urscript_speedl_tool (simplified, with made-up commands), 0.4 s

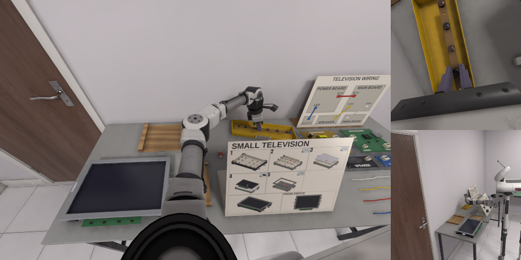R 357 568 574, 39 92 -7, -19 0 -98, 17. Base. Camera 623, 0 72 70, 100 0 0

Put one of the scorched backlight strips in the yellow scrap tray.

speedl(in_tool([-0.030, -0.002, 0.064, 0.00, 0.00, 0.00]), a=5)
rq_move(255)
set_base([0.000, 0.000, 0.000])
